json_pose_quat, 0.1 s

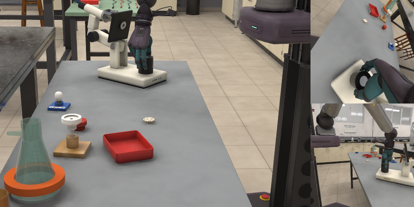R 439 -243 81, -15 -26 -95, 49 82 -30, 52, tips 15 13 124, 24 79 125, 6 79 125, -10 42 57, -22 41 52. Camera 787 1499 529, -20 -92 -33, -98 21 1
{"arm": {"position": [0.439, -0.243, 0.081], "rotation": [0.039, -0.262, -0.953, 0.148], "gripper": 0.052, "thumb": [0.015, 0.013, 0.124], "index": [0.024, 0.079, 0.125], "middle": [0.006, 0.079, 0.125], "ring": [-0.010, 0.042, 0.057], "little": [-0.022, 0.041, 0.052]}}

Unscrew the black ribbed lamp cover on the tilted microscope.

{"arm": {"position": [0.437, -0.243, 0.082], "rotation": [-0.008, 0.054, -0.986, 0.155], "gripper": 0.037, "thumb": [0.017, 0.041, 0.118], "index": [0.022, 0.062, 0.123], "middle": [0.006, 0.063, 0.121], "ring": [-0.011, 0.042, 0.057], "little": [-0.021, 0.041, 0.051]}}
